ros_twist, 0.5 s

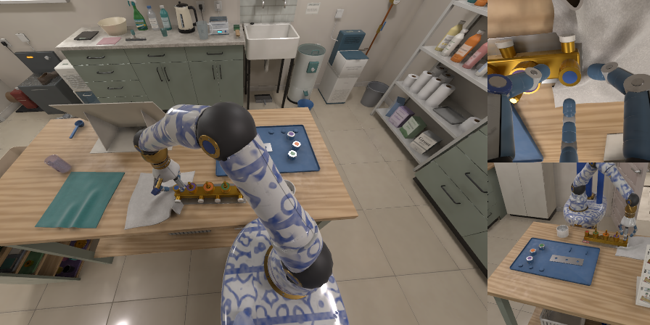R 371 396 966, -1 1 -100, 61 79 0, 52, tips 0 -34 147, 30 16 146, -29 18 147. Base. Head -4 54. Camera 13 146 1588, 59 -4 -81, -7 -100 0

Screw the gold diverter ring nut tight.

twist: {linear: {x: 0.000, y: 0.001, z: -0.045}, angular: {x: 0.00, y: 0.00, z: 0.00}}
gripper: {position: 0.052}
thumb: {thumb_x: 0.000, thumb_y: 0.000, thumb_z: 0.000}
index: {index_x: 0.000, index_y: 0.000, index_z: 0.000}
middle: {middle_x: 0.000, middle_y: 0.000, middle_z: 0.000}
cmd_vel: {linear: {x: 0.000, y: 0.000}, angular: {z: 0.000}}
head: {pan: 0.00, tilt: 0.00}
